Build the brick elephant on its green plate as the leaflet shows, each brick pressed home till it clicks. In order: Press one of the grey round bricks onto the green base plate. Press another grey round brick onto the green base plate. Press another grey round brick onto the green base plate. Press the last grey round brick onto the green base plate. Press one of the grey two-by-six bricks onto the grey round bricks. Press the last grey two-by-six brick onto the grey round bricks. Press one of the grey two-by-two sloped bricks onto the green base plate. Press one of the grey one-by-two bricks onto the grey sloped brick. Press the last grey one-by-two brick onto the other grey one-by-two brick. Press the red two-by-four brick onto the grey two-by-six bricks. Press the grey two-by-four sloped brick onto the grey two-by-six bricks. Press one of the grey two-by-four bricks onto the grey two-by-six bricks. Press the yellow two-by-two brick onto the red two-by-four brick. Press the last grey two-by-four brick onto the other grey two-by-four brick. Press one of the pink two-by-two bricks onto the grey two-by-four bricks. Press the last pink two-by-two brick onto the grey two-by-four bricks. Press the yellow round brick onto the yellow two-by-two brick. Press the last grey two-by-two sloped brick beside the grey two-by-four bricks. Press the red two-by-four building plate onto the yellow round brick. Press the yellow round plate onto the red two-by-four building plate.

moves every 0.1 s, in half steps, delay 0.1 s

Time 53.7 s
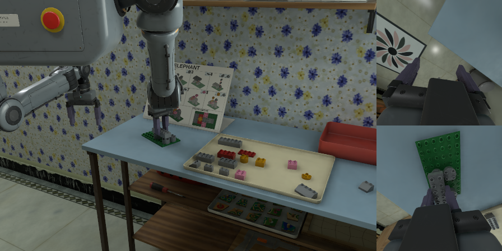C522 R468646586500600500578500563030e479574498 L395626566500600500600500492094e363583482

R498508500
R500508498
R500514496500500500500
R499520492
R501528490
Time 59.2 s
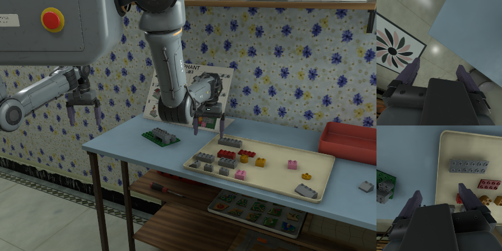C522 R522642569500600500595500469094e490580484 L395626566500600500600500492094e363583482

R543516487500524500500
R525516493500514498500
R512510497500506498500
hold
R500502500
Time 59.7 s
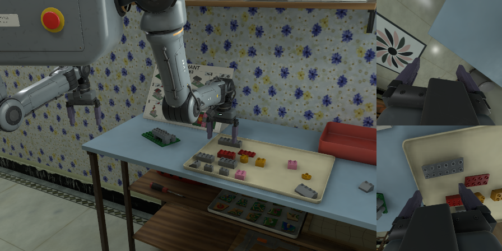C522 R530645566500600500589500454094e492579484 L395626566500600500600500492094e363583482

hold
R502498502
R509488509
R518482518
R532488532500498500500
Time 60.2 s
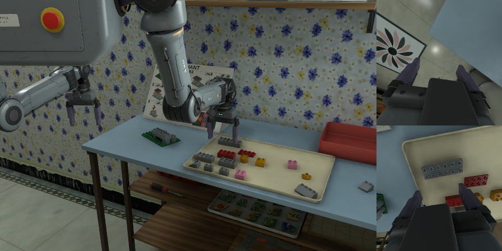C522 R531644567500600500589500455094e493578486 L395626566500600500600500492094e363583482

R539498539
R534508532500498500500
R521516520
R509514507
hold
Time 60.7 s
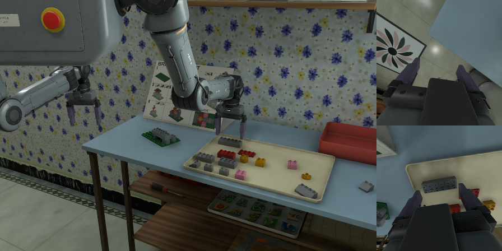C522 R539645574500600499590500456094e499573495 L395626566500600500600500492094e363583482

hold
R498510500
R498520500
R500518500
R502512500
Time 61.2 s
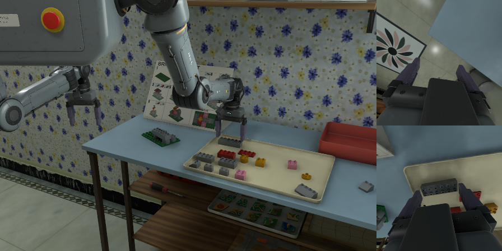C522 R539648574500600500590500456094e499573496 L395626566500600500600500492094e363583482

R500506500
hold
R500500500500500500460
R500500500500500500460
R500500500500500500460
hold
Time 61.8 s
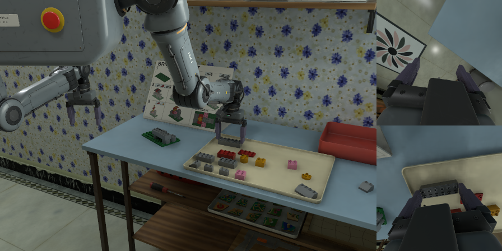C522 R539649574500600500590500456094e499573496 L395626566500600500600500492094e363583482

R500500500500500500460
R500500500500500500490
R500500500500500500490
R500500500500500500490
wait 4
R492482501
R480464504500504500500
R457460511500508500500
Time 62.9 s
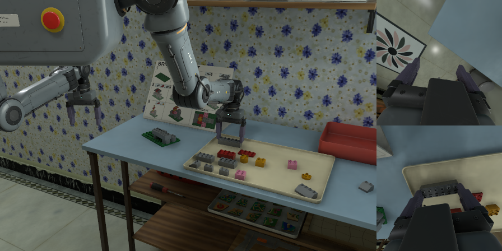C522 R537645575500600500589500455088e498574495 L395626566500600500600500492094e363583482

R432464519500512500500
R414472523500516500500
R404482524500518502500
R402488524500520502500
R401488527500520500500
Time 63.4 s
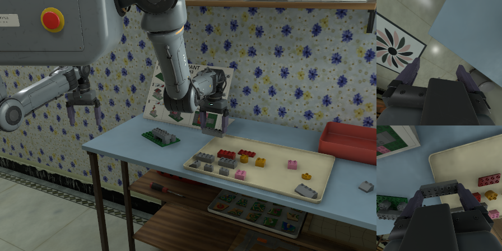C522 R517638580500600500582500443088e489575495 L395626566500600500600500492094e363583482

R401488527500518500500
R403488526500518500500
R402490524500518500500
R404490524500518500500
R414494523500516502500
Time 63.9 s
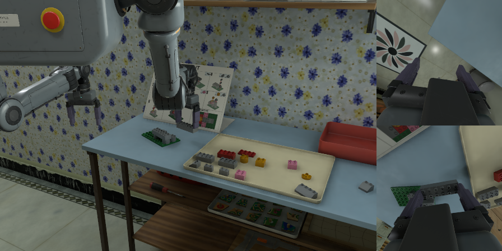C522 R487635588500600500569500428088e480574499 L395626566500600500600500492094e363583482

R428498519500514502500
R449506514500510500500
R467512508500506500500
R484508504
hold
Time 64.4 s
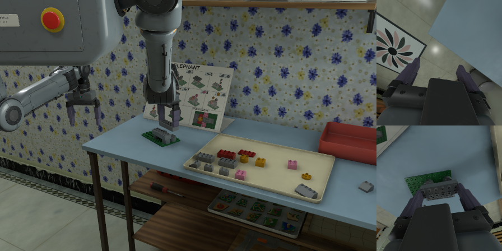C522 R474637592500600500563500422088e474571503 L395626566500600500600500492094e363583482

R502500500500500500500
hold
R500502500
R500514500
R500524502
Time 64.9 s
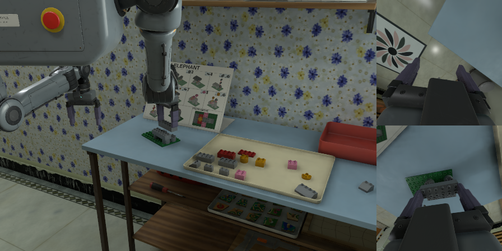C522 R474637592500600500563500422088e474571503 L395626566500600500600500492094e363583482

R498524500
R498518498
R500512500
R500510500
R500506500
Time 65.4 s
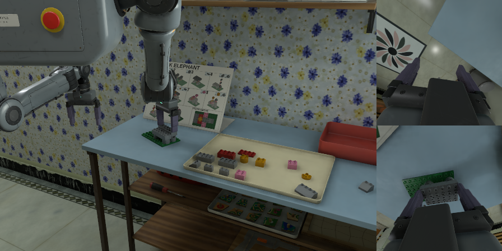C522 R474642592500600500563500422088e473570504 L395626566500600500600500492094e363583482

R500506500
R500512498
R499518494
R501526490
R500532488
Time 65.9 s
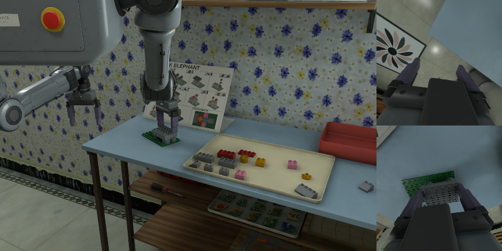C522 R474643592500600500563500422088e473570504 L395626566500600500600500492094e363583482

R500530488
hold
hold
R501514494
R500504498500500500510
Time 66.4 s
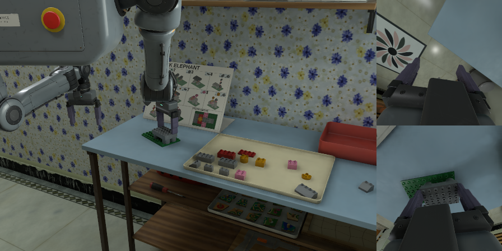C522 R474644592500600500563500422088e473570504 L395626566500600500600500492094e363583482

R500500500
hold
hold
hold
hold
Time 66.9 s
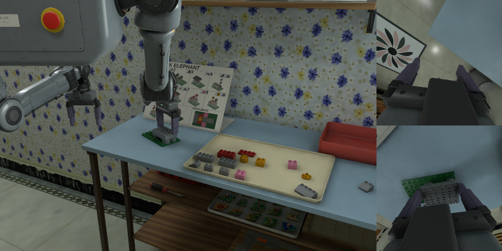C522 R474644592500600500563500422094e473570504 L395625566500600500600500492094e363583482

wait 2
R502480498
R507460495500500500460
R526456485500500500460
R549464470498502500460
R569478455
